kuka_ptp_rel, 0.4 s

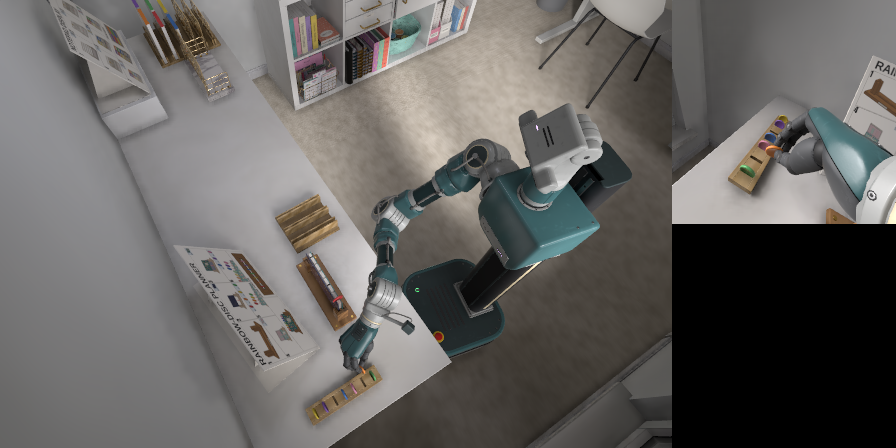R joints 40 11 -55 102 19 -63 49, 540 179 851, 12 41 -90, 90 33 27, 0, tips 15 39 124, 24 54 125, 6 53 125, -10 40 58, -21 40 53. Torso joints 628. Base. Camera 633 310 1990, -13 -44 -89, -95 32 -1

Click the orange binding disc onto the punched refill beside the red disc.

PTP_REL {A1 7.49, A2 9.94, A3 0.10, A4 2.06, A5 23.34, A6 5.43, A7 -20.27}
SET_ring({ring_x 0.1, ring_y 0.8, ring_z -1.5})
SET_little({little_x -0.2, little_y 0.6, little_z -1.0})
